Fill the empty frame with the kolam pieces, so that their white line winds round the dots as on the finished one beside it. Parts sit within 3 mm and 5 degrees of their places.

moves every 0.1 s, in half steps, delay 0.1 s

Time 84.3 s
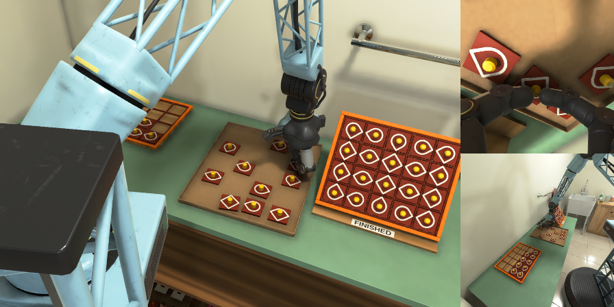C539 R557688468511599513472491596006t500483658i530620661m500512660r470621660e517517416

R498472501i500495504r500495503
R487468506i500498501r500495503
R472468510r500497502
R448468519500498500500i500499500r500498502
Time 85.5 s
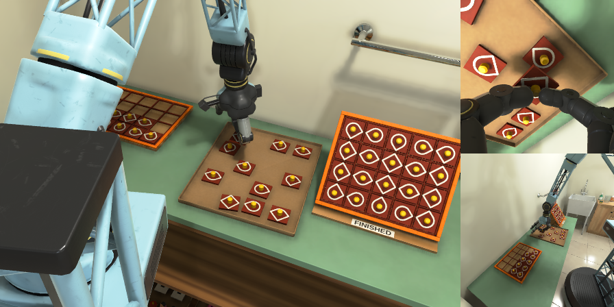C539 R513676484511599513471490595005t500483658i530611668m500512660r470612667e481506426

R374500549500498500500
R374500549
R376500548
R380506547
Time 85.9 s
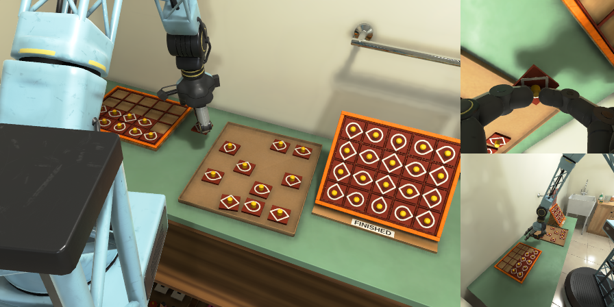C539 R486676495511599513470491595005t500483658i530611668m500512660r470610668e460507432

R392512542500498500500
R416522533
R438526525
R462526513
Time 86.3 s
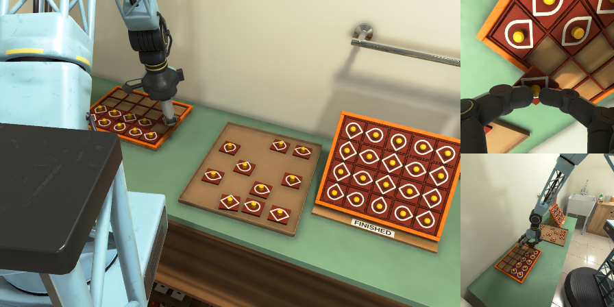C539 R463679504511599513469491595005t500483658i530611668m500512660r470610668e443511437

R479518507
R493510504
hold
hold
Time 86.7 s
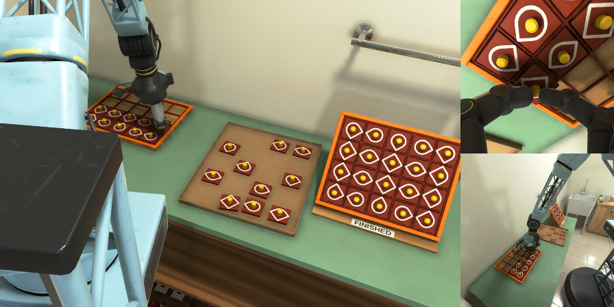C539 R457683506511599513469491595005t500483658i530611668m500512660r470610668e439515439

hold
hold
R499502498
R500508497
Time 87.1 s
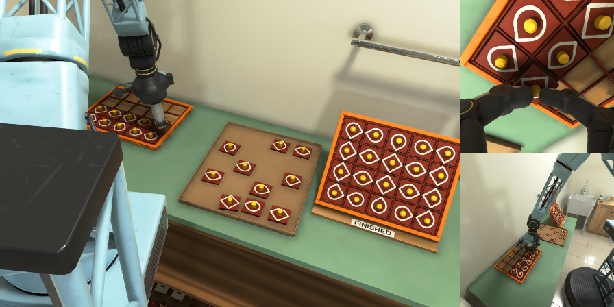C539 R457683506511599513469491595005t500483658i530611668m500512660r470610668e439515439

R500512497
R500512500
R500510500
R500508500
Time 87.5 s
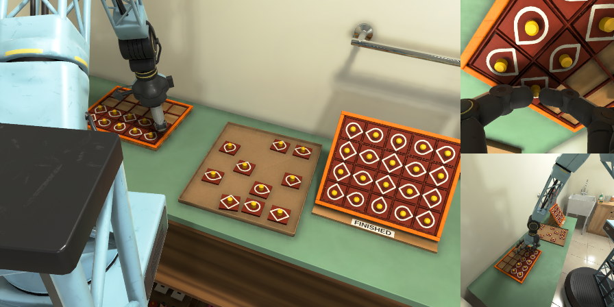C539 R457685506511599513469491595005t500483658i530611668m500512660r470610668e439516440

R500506500
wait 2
R500500500t500501500m500498499
R500498500t500500499m500499500
Rt500499500m500501500
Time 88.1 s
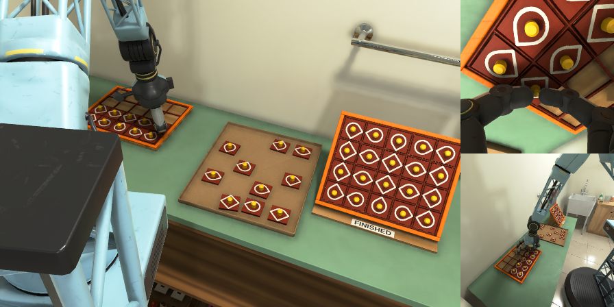C539 R457686506511599513469491595005t500483658i530611668m500512660r470610668e439517441

R500494500
R502484499t500498500m500502500
R503474497t500496500i500506496m500506500r500506496
R513474497500498503500t500492500i500510493m500509500r500510493
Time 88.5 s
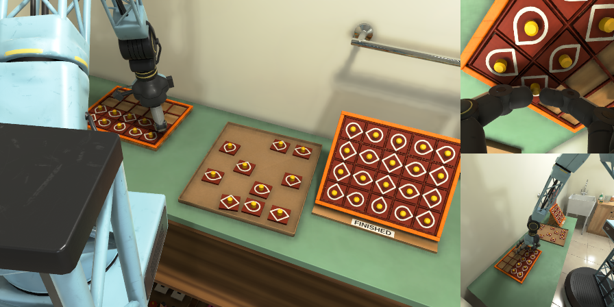C539 R457685506511599513469491595007t500482658i530611668m500513661r470610668e439516440

R529478494t500494500i500511492r500511492
R556482490500494503500t500497500i500508494r500508493
R578482485498490504500i500504496r500505496e572484487
R606488480497488505500r500503497e585488487
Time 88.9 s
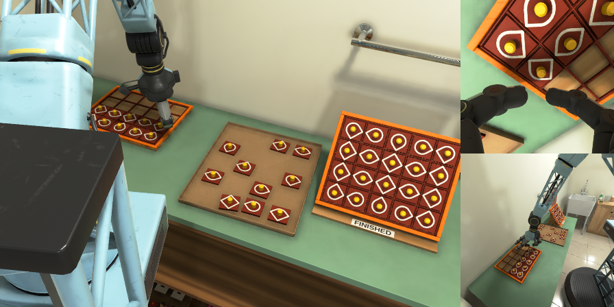C539 R463680504509599513467490594022t500476658i530622660m500521661r470621660e447512437

R623496476497486505500i500502498e592496489
R632500474497484505500r500501499e590502490
R633498473497484505500e582506492
R627500475497484505500e582510490
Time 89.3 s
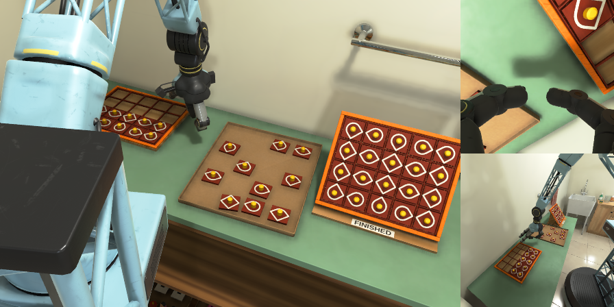C539 R488678500504599512457491590022t500476658i530624657m500522661r470624657e465511435

R623500476497484505500e591512485
R626500477498484504500
R630500476497484503500
R625502475495486504500
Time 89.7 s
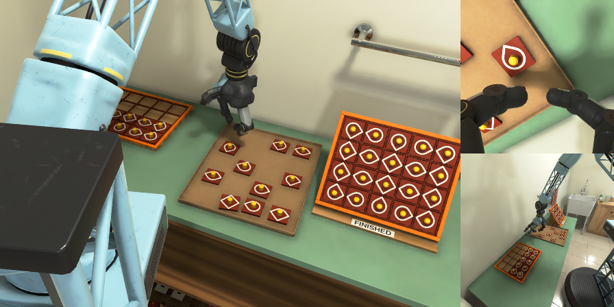C539 R515678495499600510447491584022t500476658i530624657m500522661r470625656e485513432

R616506477495486504500
R594510482498490504500
R571516486498492501500
R543514493498494501500
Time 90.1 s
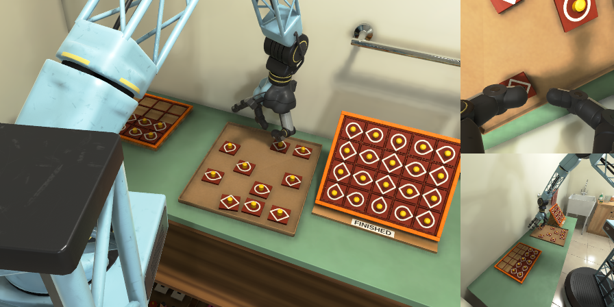C539 R540680490495600507439492579022t500476658i530624657m500522661r470625657e503519427

R523510497
R510506497
hold
hold
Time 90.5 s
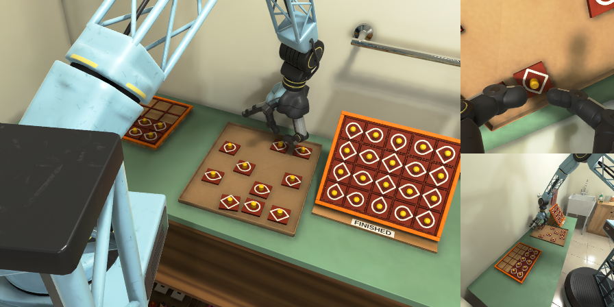C539 R546682489494600506437492577022t500476658i530624657m500522661r470625657e509522427

R500512500t500501500m500498499
R503524500t500505500m500495499
R503528500
R500522500502500499500m500495500
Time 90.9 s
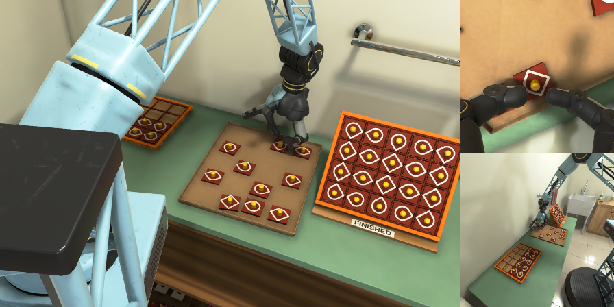C539 R547685489494600506437492577019t500477658i530624657m500520660r470625657e509524428

R500512500t500503500m500495500
R500506500t500503500
Rt500503500m500495500
Rt500504500m500495500
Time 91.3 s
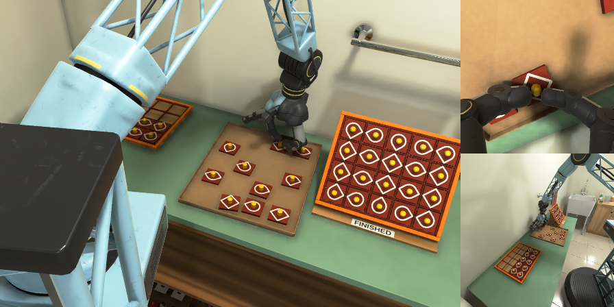C539 R547688489495600506437492577009t500481658i530624657m500514660r470625657e510526429

Rt500504500m500501500
Rt500501499i500499501m500498499r500498502
R499498498i500494505m500497498r500494505
R500492500t500501499i500493506m500495498r500493506
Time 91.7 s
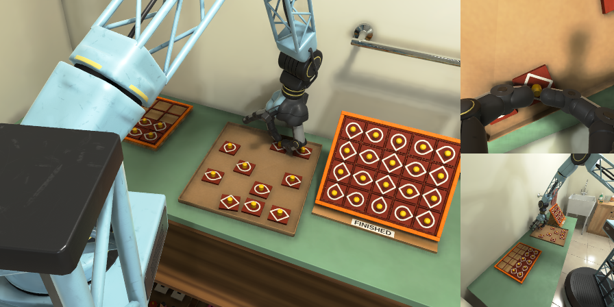C539 R547688489495600506437492577006t500484658i530624657m500514660r470624657e510526429

R500482500i500492506r500492506e487490500
R498472501i500492506r500493505e483482498
R487468506i500493505r500493505e481478495
R472468510t500502499
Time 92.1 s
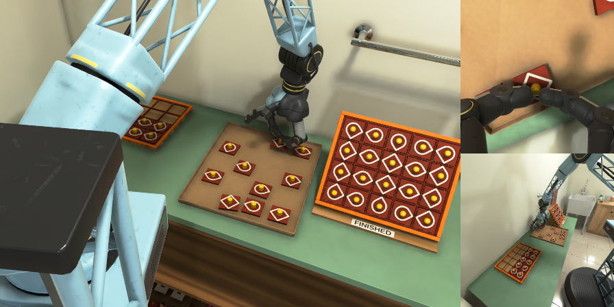C539 R547683489495600506437492577005t500483658i530615665m500512660r470615664e508523428

R450466518
R426464527
R401476534497498500500
R384492541
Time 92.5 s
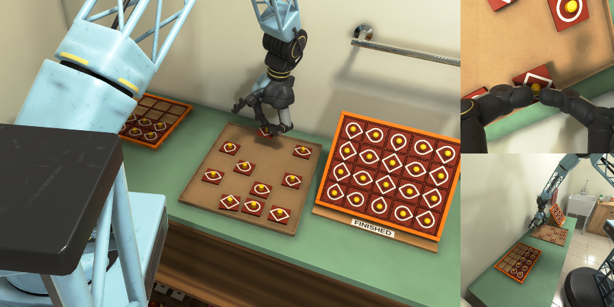C539 R534676493495600507437492577005t500483658i530611667m500512660r470611667e500517428

R375500543
R376500545
R376498545501498502500
R375500543e422498525
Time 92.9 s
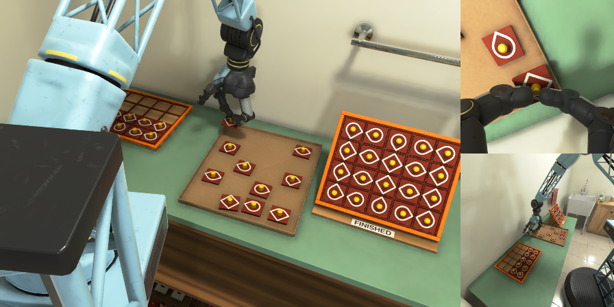C539 R507676503495600505436493577005t500483658i530611667m500512660r470611667e485515434

R375500543e417502525
R375502543
R384506541500498500500
R397510538
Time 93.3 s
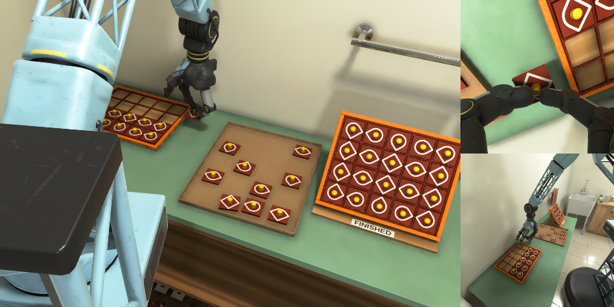C539 R480676512495600506436492576005t500483658i530611667m500512660r470611667e467516439

R416520530
R440528521
R463526512
R479518507
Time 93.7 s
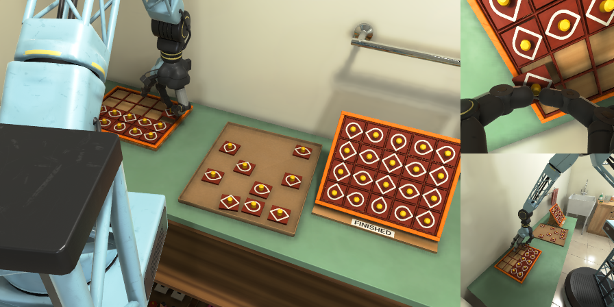C539 R464681518495600505435493576005t500483658i530611667m500512660r470611667e456520443

R491510502
hold
hold
hold
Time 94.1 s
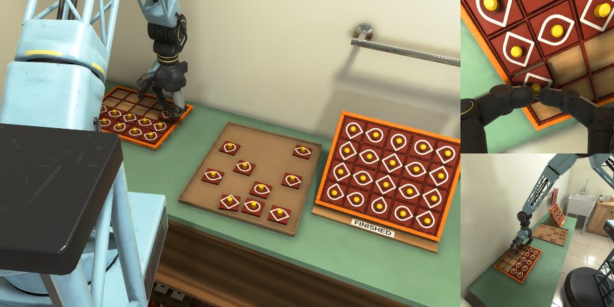C539 R462683518495600506435492576005t500483658i530611667m500512660r470611667e455522445

R501504502
R503508500500502500500
R502512499
R502512499
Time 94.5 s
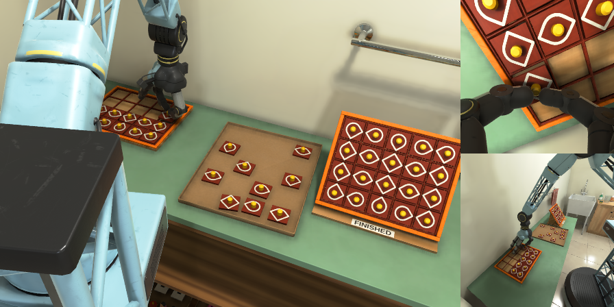C539 R463684518495600506436492576005t500483658i530611667m500512660r470611667e455522445

R500512500
R500510500
R500506500
hold
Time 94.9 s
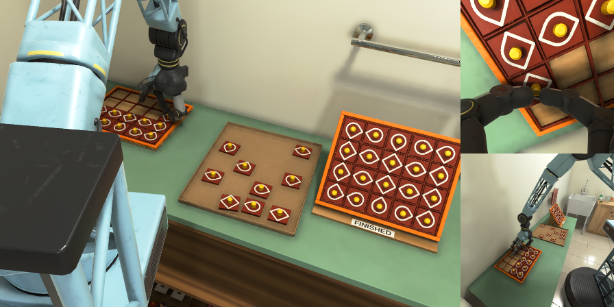C539 R463686518495600506436492576005t500483658i530611667m500512660r470611667e455524446

hold
Rt500501499m500499499
R500498500t500499500m500499500
Rm500501500
R500494500
R500484500t500498500i500502499m500503500r500502499
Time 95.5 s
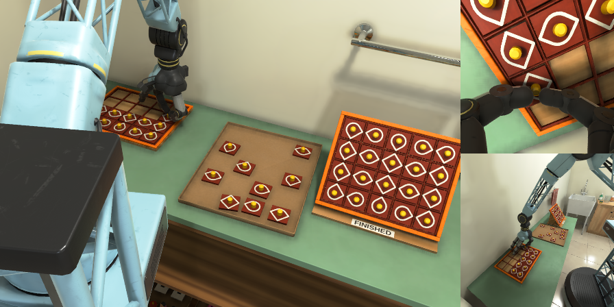C539 R463686518495600506436492576006t500483658i530611667m500512660r470611667e455524446

R500474497t500495500i500507495m500507500r500507495
R505474488t500493500i500510493m500508500r500510493
R514480476500502500500t500495500i500509493m500507500r500509493
R526482456i500507494r500506495
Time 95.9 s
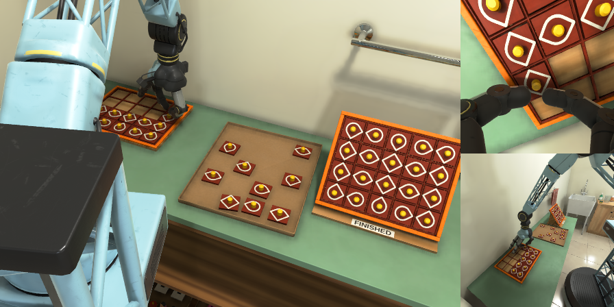C539 R463682517495600506436492576015t500479658i530617663m500518660r470617663e455521444

R536482434500502500500r500503497
R550486412500502500500r500505496
R559496395500504500500
R562500390i500501499r500504496e548462458
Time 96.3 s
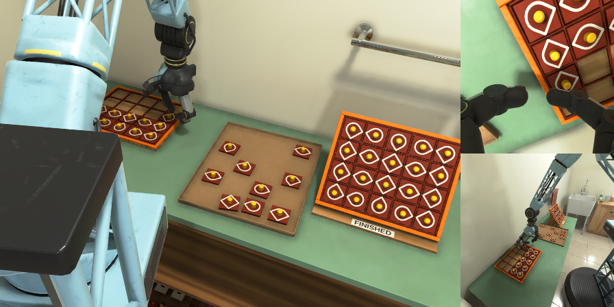C539 R471678504495600506437492577022t500476658i530624658m500522660r470621660e461513437

R562500387498504501500r500501499e551466458
R562500387e557468456
R562502390499504498500e560472456
R559504395e558478457
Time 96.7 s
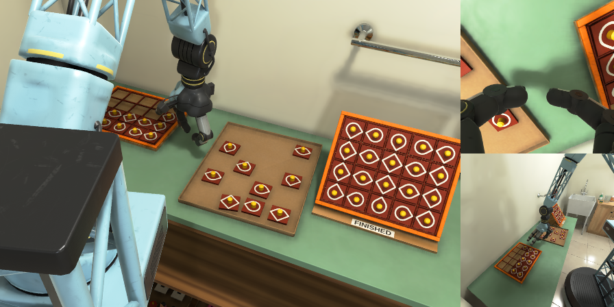C539 R484678480495600507439491579022t500476658i530624657m500522660r470625657e473505428

R552506406498502501500e556486461
R541512424498502501500e550496472
R532514445
R519514466
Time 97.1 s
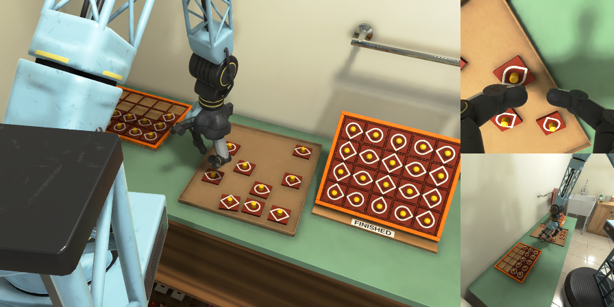C539 R496680459495600507441491580022t500476658i530625657m500522660r470625657e486501419

R510510481
R504506492
hold
hold
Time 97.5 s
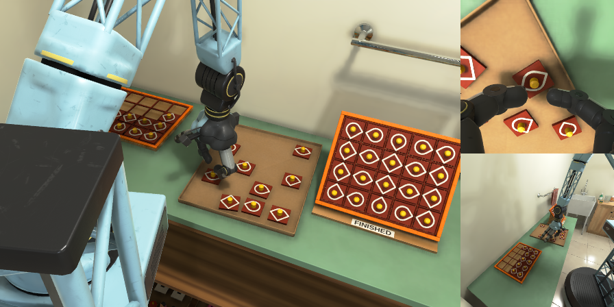C539 R498682454495600507441492580022t500476658i530625657m500522660r470625657e491502418

hold
R502512499500502500500t500504500m500497500
R504524499t500505500m500495500
R504528499t500505500
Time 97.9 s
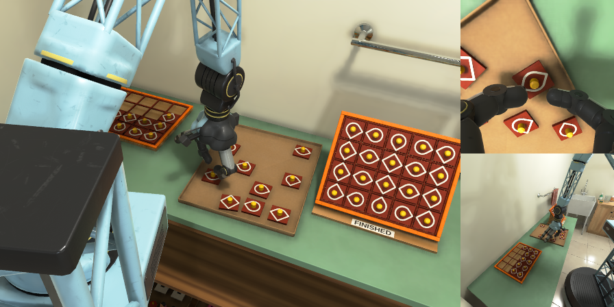C539 R498683454495600507441492580021t500477658i530625657m500521660r470625657e491503419

R503520500t500504500m500495500
R500512500t500503500m500495500
Rt500503500m500495500
R500502500t500504500m500495500
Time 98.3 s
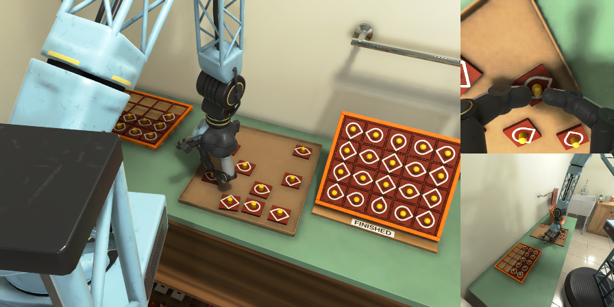C539 R499688454495600507441492581010t500482658i530625657m500515660r470625657e494507421

Rt500504500m500495500
Rt500500499m500498499r500499501
R500500500t500500498i500495505m500497498r500495504
R500498500i500493506r500494505
R500494500t500502499i500493506m500496499r500493506
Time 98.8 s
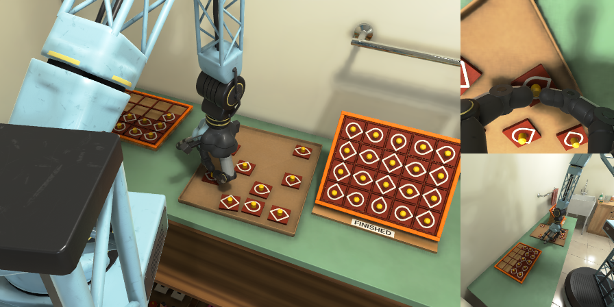C539 R499688454495600507441492581006t500483658i530623659m500512660r470622659e494507421

R500482500i500495504m500497499r500492506
R498472501i500495504
R492470509i500495503
R484470521497502500500r500496502
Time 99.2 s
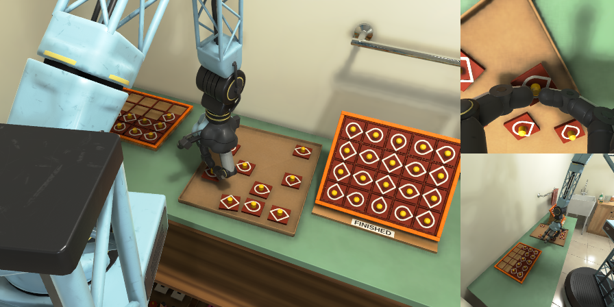C539 R499683455495600507441492581005t500483658i530616664m500512660r470614666e492504419

R470466543i500497502
R457464561
R444476580500502500500i500498502
R434492596
